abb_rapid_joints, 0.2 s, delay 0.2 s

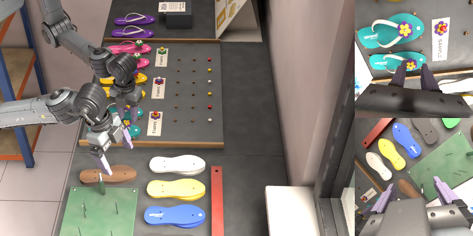R joints 18 -6 -16 97 0 -101 17, 544 -89 1005, 23 8 -97, 1 -100 -8, 94. L joints -3 5 -19 106 18 -102 -79, 397 168 884, 0 0 -100, 99 17 0, 35. Torso joints 549. Base. Camera 1195 -847 2080, -37 62 -69, 87 50 -1
T_ROB_R: MoveAbsJ [17.8,-5.6,-16.3,96.9,0.4,-101.1,16.9], vmax, fine, tool0;
T_ROB_R: g_MoveTo 94.0;
T_ROB_L: MoveAbsJ [-2.8,5.0,-19.2,105.5,18.2,-101.8,-78.7], vmax, fine, tool0;
T_ROB_L: g_MoveTo 35.4;
Set_torso [548.6];
Set_base [0.0,0.0,0.0];

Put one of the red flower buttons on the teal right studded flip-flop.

T_ROB_L: MoveAbsJ [3.4,2.8,-7.3,98.0,15.9,-101.6,-86.5], vmax, fine, tool0;
T_ROB_L: g_MoveTo 27.4;
Set_base [-0.1,0.0,0.0];
